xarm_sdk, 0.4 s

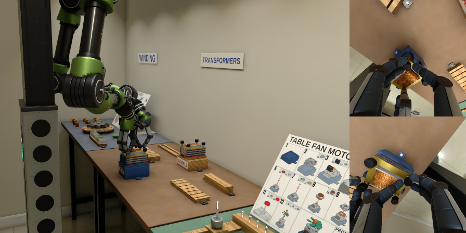R 225 -31 949, -5 2 -100, -80 -60 3, 13, tips 0 -18 145, 12 12 147, -12 13 147. L 306 33 949, -5 -2 -100, 64 -77 -1, 13, tips 0 18 145, 12 -10 147, -12 -14 146. Base. Camera -216 -1375 1340, 44 88 -17, 90 -44 2
right.set_servo_cartesian([224.9, -31.2, 948.6, 178.6, 2.6, -53.0])
right.set_gripper_position(89)
right.move_thumb(0.0, -17.7, 145.2)
right.move_index(11.5, 12.1, 146.6)
right.move_middle(-11.5, 12.9, 146.6)
left.set_servo_cartesian([306.3, 32.9, 948.6, -179.2, 2.9, 40.0])
left.set_gripper_position(90)
left.move_thumb(0.0, 18.3, 145.1)
left.move_index(11.5, -9.8, 146.7)
left.move_middle(-11.5, -14.4, 146.4)
base.move(0.0, 0.0, 0.0)

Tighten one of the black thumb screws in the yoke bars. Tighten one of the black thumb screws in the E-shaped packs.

right.set_servo_cartesian([226.3, -31.6, 948.9, 179.1, 2.7, -72.0])
right.set_gripper_position(0)
right.move_thumb(0.0, -9.5, 142.2)
right.move_index(11.5, 5.5, 143.9)
right.move_middle(-11.5, 5.8, 144.1)
left.set_servo_cartesian([305.4, 31.1, 948.9, -179.5, 3.0, 20.6])
left.set_gripper_position(0)
left.move_thumb(0.0, 8.3, 142.5)
left.move_index(11.5, -3.1, 143.6)
left.move_middle(-11.5, -5.7, 143.5)
base.move(-0.1, 0.1, 0.0)
